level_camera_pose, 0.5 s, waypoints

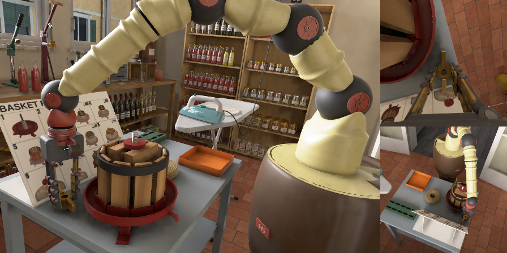R -302 417 604, 0 100 0, -67 0 -74, 36. Base. Camera 460, 3 29 96, 99 -11 0
R425604401500600500433500426036 B500500500

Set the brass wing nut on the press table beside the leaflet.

R425607401500600500433500425001
